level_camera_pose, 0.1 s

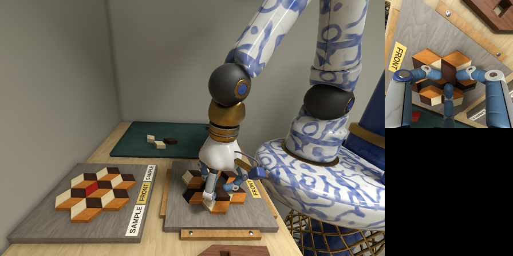R 71 303 317, 1 100 2, -100 1 -9, 26, tips 0 -24 133, 19 12 133, -14 8 130. Base. Camera 338, 2 41 91, 100 -5 0
R518576329501600502400501491026t500500500i500500500m500500500 B500500500

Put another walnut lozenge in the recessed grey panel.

R518577329501600501400501491011t500504498i497495497
